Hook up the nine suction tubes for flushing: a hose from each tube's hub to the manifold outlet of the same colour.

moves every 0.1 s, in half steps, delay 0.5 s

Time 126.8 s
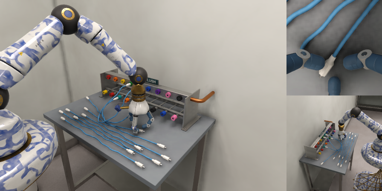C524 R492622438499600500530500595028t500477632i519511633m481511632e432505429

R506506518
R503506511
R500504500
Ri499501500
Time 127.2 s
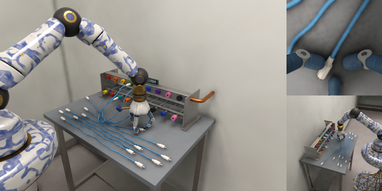C524 R493623441500600500530500595028t500477632i519511633m481511632e432507430

hold
Rt500502500i497499500m502498500
Rt500505500i496497500m504497500
Ri496497500
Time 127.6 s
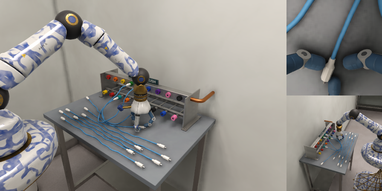C524 R494624444500600500530500595028t500478632i519510633m481511632e433509431

Rt500499500i496497500m499500500
Ri496497500m499501500
Ri496498500
Ri496498500
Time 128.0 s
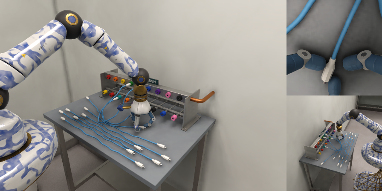C524 R494624444500600501530500595025t500479632i518511633m482511632e433509431

Ri496498500
Ri496498500
Ri496498500
Rt500501500i499500500
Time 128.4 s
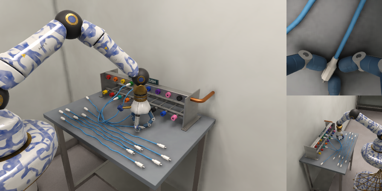C524 R494624444500600500530500595020t500480632i513507633m483510632e433509431

Rt500503499i498499498m503498499
Rt500505498i496497496m505496497
Rt500505497i495496495m506496496
Rt500505498i495496496m505497497
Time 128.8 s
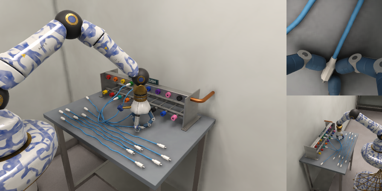C524 R494624444500600500530500595018t500479632i509505633m483510632e433509431

Rt500503499i498497499m501499500
R500500500m499500501
Rt500503499
Ri499496499
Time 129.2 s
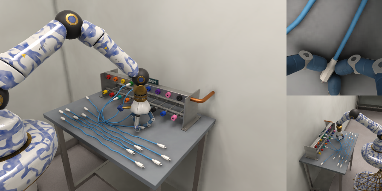C524 R494624444500600500530500595013t500481632i507505631m486508631e433509431

R500498500t500504498i499495498m501500500
R500480500500498500500e489492503
R500462498500494500500t500505498i497494498m502499500
R499458496500482500500t500504498i499496499m500500501
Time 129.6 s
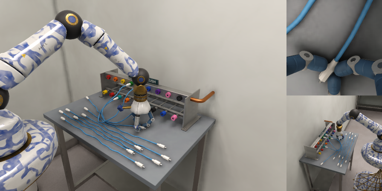C524 R494624444500600500530500595011t500481632i506505631m488507630e433509431

R501462494500468498500
R502464492500462498500t500505498i498495498m501499500
R503466488500462500500t500505497i497494497m502499498
R506470485500462500500t500506497m502498498
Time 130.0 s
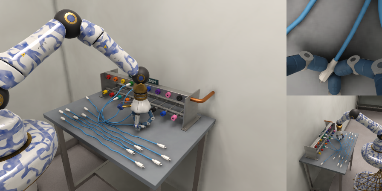C524 R494621444500600500529500596011t500481632i506505632m488507630e432508431

R510474484500462500500t500505497m501499499
R517478484500464500500i498494497
R522484485500464500500
R528490488500462498500
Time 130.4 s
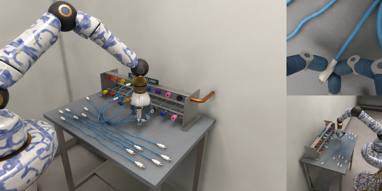C524 R494613442501600501506499600010t500482633i506505632m489507631e430502428

R531496493500462498500
R529504501500462498500e520514495
R527510509500462498500e521520499
R523514514500462498500e521520499
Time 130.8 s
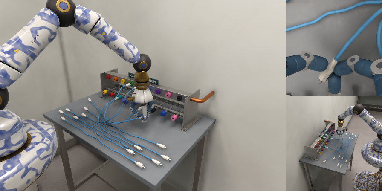C524 R497608439500600501478499598009t500482633i506505632m490507630e432498423

R523516516500464498500e523522500
R522516520502462499500e521522499
R523516522500464498500e521524499
R526514527500476498500e519528505
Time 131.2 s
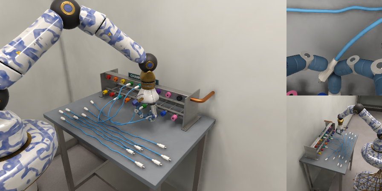C524 R503608438501600501451499587009t500482633i506505632m490507630e436499420

R526512527500488498500
R516508518i499494498m499501501
Ri498494497m500500501
Rt500506496m500499500
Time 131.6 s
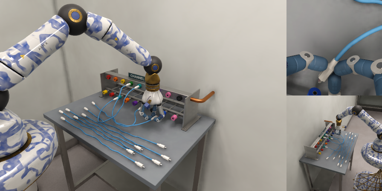C524 R508611442501600502428499569009t500482633i506505632m490506630e441504420

Rt500504497i500496498m499500500
Rm498501501
R500500502t500505497i499495498m499500500
R502500507i498494497m501499499
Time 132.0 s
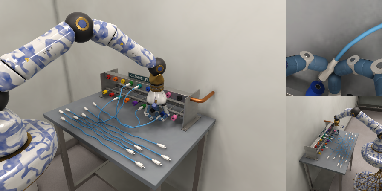C524 R512614447502600502422500563009t500482633i506505632m490507630e445510421

R503498511502500500500t500504498i499495499m500499500
R503498511i499495498
R504498507t500505497i498494497
R505500503m501500500
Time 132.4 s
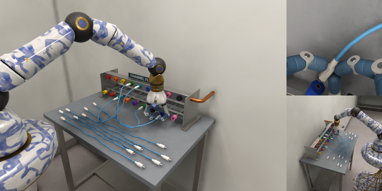C524 R512613447502600502422500563010t500482632i506505632m489507630e445510421

R506498501i498494498
R505498503
Rt500506497i497494497m501499499
Ri496493495m502498498
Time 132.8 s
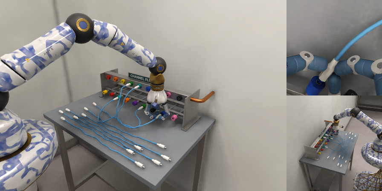C524 R513613449502600503423500563010t500482632i506505632m489507630e445511421

Rt500507496i495492494
Rt500509494i491490490m506496495
R505496503t500514490i485487484m512492490
R507494506t500517488i482485480m514491487
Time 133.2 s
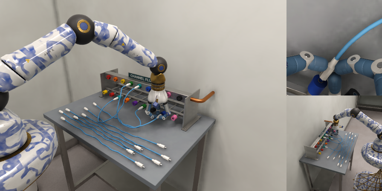C524 R514613449502600503423499563010t500482632i507505633m490507630e446512422

R510496511m511490489
R513498516t500517489i481485480m511489489
R514498518m512490488
R516498518t500517490i479487480
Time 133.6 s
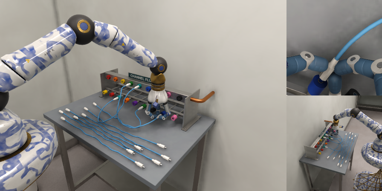C524 R514613449502600503423499563008t500483632i506505632m491507629e446512422

R514498518
hold
hold
R504498507
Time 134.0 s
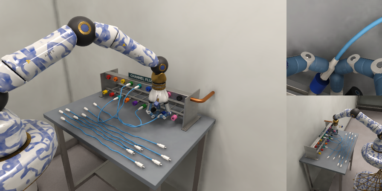C524 R515613450501600503423499563006t500483631i507504633m495507628e446514422

R500498502t500513492i481489483m507491492
R496500499t500511493i484490486m505492494
R493500494t500510494i486491488m503493495
Rt500509495i488492490m502494496
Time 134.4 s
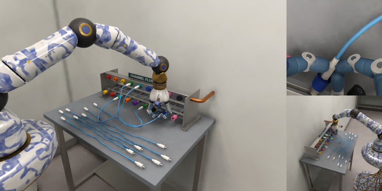C524 R515613451502600503423499564006t500484632i507505633m496508629e447515422

R495500497t500508495i490492491m502495496
Rt500507496i492492492m502495497
Ri493492493
Rt500505497i495494495m501497498
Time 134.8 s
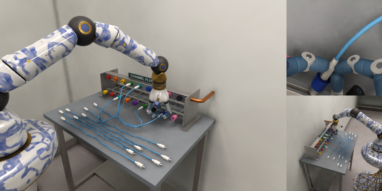C524 R515613450502600503423500563006t500484632i506505633m494508629e446513422

Rt500502499i498498498m501499499
R497498495t500499500i501500500m500501500
R496498493t500499500i501501500m499501500
R494498492t500498500i502501500m498501500
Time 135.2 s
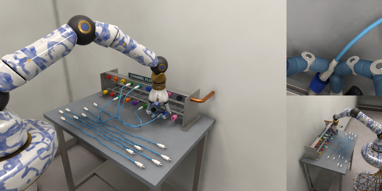C524 R515613450502600503422500563007t500484632i505505633m493508629e446513422

R494498492t500497500i503501500m498501500
R492494490t500494500i507503500m495502501
R488482483500502500500i512506500m493502502
R482470475500508500500t500498500i511504500m493502502
R482470473500522500500t500501500m494501502
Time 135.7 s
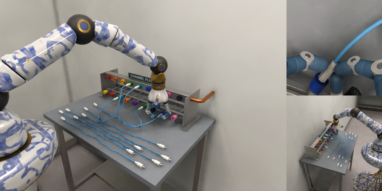C524 R514612449502600503422500563009t500482632i506506633m491509629e446512421

R485476476500532502500
R491482477500538502500
R494486476500538502500e484488504
R495490472500538502500
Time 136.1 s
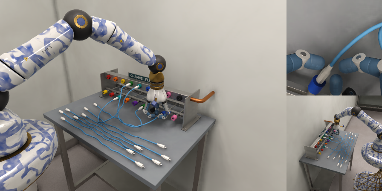C524 R512610446502600503423500564022t500477632i514510633m486510631e444508420

R497492472500538502500
R501496471500540502500
R503500472500540500500
R503504472500538500500
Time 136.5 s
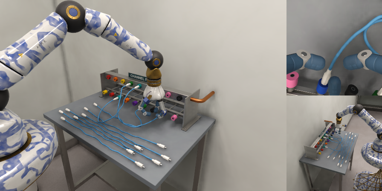C524 R509605441503600503441499581028t500478632i519511633m482511632e440502418

R505504472500538502500
R507508473500538502500
R509510473500538502500
R507508473498538501500
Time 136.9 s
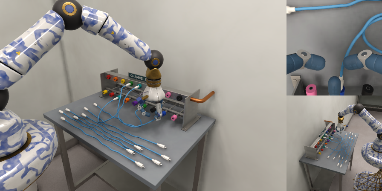C524 R509604435502600503468498595028t500478632i519511633m481511632e438500419

R506508475500538502500e502512507
R506510475500538502500
R506512475500538502500
R506510475500538500500
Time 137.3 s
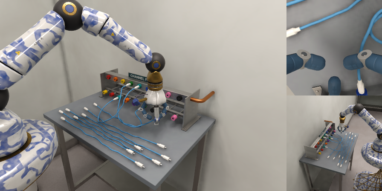C524 R510605429502600502496498600028t500478632i519511633m481511632e439501418

R506512475500538500500
R509512473500538502500
R509514473500538502500
R508520467498528501500
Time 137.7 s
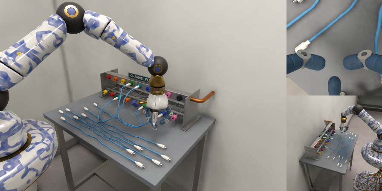C524 R511607423501600501525499597028t500478632i519511633m481511632e440503419

R509522463498516500500
R506514475500506500500
R502504490
R500500498500500500500
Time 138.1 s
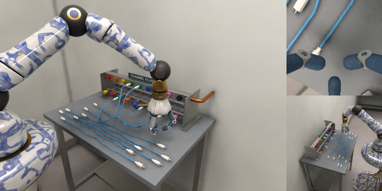C524 R513610417501600501552499585028t500478632i519511633m481511632e442505419

hold
R500502500
R500514500500498500500
R502528499500496500500
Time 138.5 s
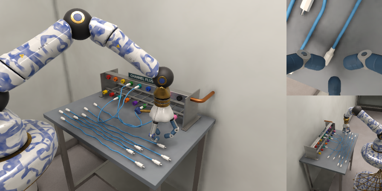C524 R514614411500600500561500579028t500478632i519511633m481511632e445508418

R502536499500494500500
R502538500500494500500e513524505
R500532500e509520506
R500524500e505514503
Re504508501
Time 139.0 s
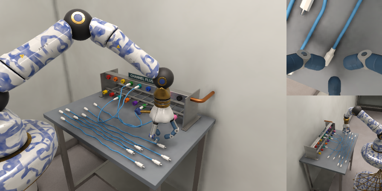C524 R514615411500600500561500579028t500478632i519511633m481511632e446509418

R500502500
R500502500t500503500i498499500m502499500
Rt500505500i496498500m504498500
hold
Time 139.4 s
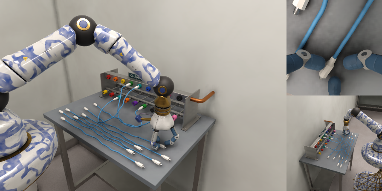C524 R515623411500600500558500582028t500478632i519511633m481511632e449513418

Rt500504501i496498501m503498501
Rt500498501i496498501m503497501
Ri496498500m499500500
Ri496497500
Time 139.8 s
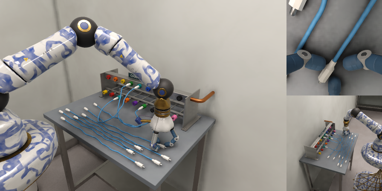C524 R515624411500600500558500582025t500480632i518510632m482511632e449514418

Ri496497500m498501500
Ri496498500
Ri498499500
Rt500502499i499499499m502498499
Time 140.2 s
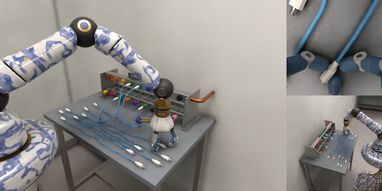C524 R515624411500600500558500582017t500482633i513508633m486509633e449514418

Rt500504498i497498497m505497497
Rt500505497i496497496m506496496
Rt500505498i496497497m505497497
Ri496497497
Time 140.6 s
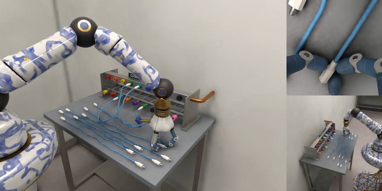C524 R515624411500600500558500582016t500481632i509505632m484509632e449514418

Rm503498499
hold
Rt500505498i495496497m504497498
Rt500506497i494495496m504496497
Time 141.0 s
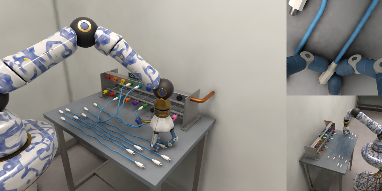C524 R515624411500600500558500581011t500483631i508505631m488507630e449514418

Rm505496497
Rt500507497
hold
hold
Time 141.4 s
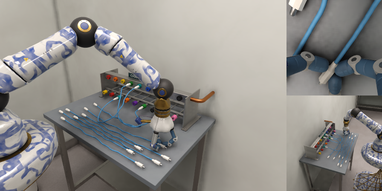C524 R515624411500600500558500581010t500483631i507505630m489507630e449514418

R500482502
R499458504502498500500
R498434510502492500500
R495416519504486499500
R485412527506476500500
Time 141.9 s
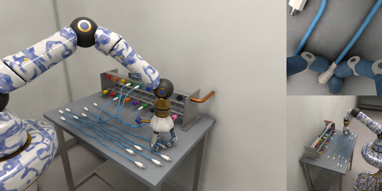C524 R515624411500600500558500582008t500484632i505505630m491507630e449514418

R471420526508470500500e462444486
R446448517510466500500e454440484
R421476509512464501500e450438477
R410498498511464499500
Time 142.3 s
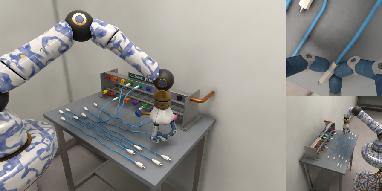C524 R514613413500600501555499584008t500484632i505505630m491507630e447509417

R407512493511466497500
R407516491511466499500
R407514491511466499500
R407506499511466497500
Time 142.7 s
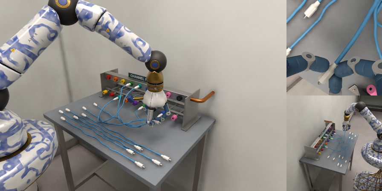C524 R505599418500600508534492594008t500484632i505506630m491507630e438496414

R416496508510466494500
R451478529510466494500
R495462552512466495500
R534462562512466495500
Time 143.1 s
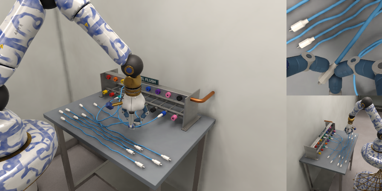C524 R485602416499599516508484598008t500484632i505506630m491507630e428484406

R559468562512466493500
R567474560513466491500e532524520
R570476559513466491500
R569476561511468488500
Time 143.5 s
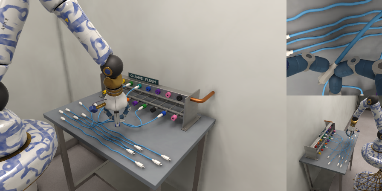C524 R471599421499597524482476595008t500484632i505506630m491507630e420477398

R569480561513468489500
R564488566514468487500
R561498571514470487500
R547514576511476488500
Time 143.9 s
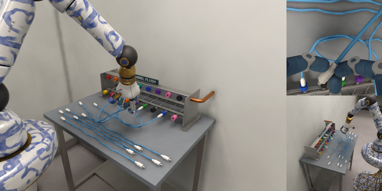C524 R483592435497595531457471585008t500484632i505506630m491507630e424479400

R532528576508484492500
R525528564505492495500
R520518544
R513508522
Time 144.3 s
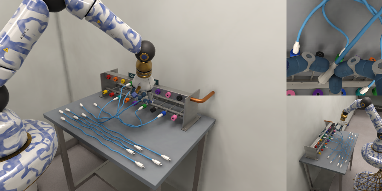C524 R498589449496592538435469569008t500484632i505506630m491507630e433486404

R504502507
hold
hold
R503498505500500498500
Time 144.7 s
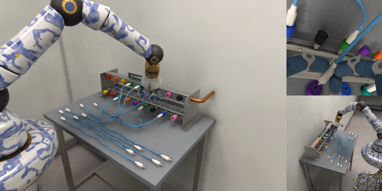C524 R505594464496591542426469560008t500484632i505506630m491507630e441496409

R506496510
R506498510
R505500505
R505500503
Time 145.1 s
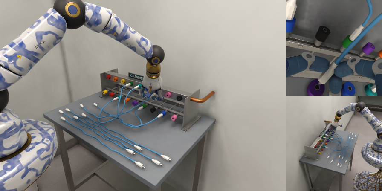C524 R506594465496590543426469560008t500484632i505506630m491507630e443499411

R505498503
R506494501
R506490500
R507488498
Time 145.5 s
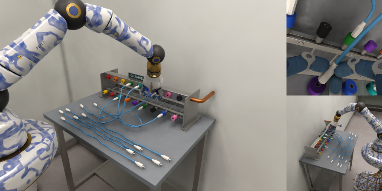C524 R507594467497590543426469560008t500484632i505506630m491507630e443499411

R507490498
R506492500
hold
R504496501
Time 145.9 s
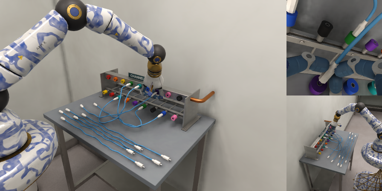C524 R508593467497590543426469560007t500484632i505506631m491507630e443500412

Re496500507
hold
hold
R505496503t500508496i493494495m504494496
